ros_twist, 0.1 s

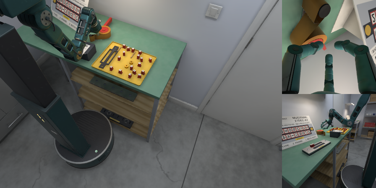R 558 99 1008, 65 45 -61, 35 54 77, 29, tips 0 -23 152, 20 11 152, -19 11 152. Base. Camera -354 -683 1836, 52 21 -82, 44 -90 5

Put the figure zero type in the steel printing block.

twist: {linear: {x: 0.058, y: -0.275, z: 0.002}, angular: {x: 0.52, y: 0.06, z: -1.53}}
gripper: {position: 0.029}
thumb: {thumb_x: 0.000, thumb_y: 0.000, thumb_z: 0.000}
index: {index_x: 0.000, index_y: 0.000, index_z: 0.000}
middle: {middle_x: 0.000, middle_y: 0.000, middle_z: 0.000}
cmd_vel: {linear: {x: 0.000, y: 0.000}, angular: {z: 0.00}}
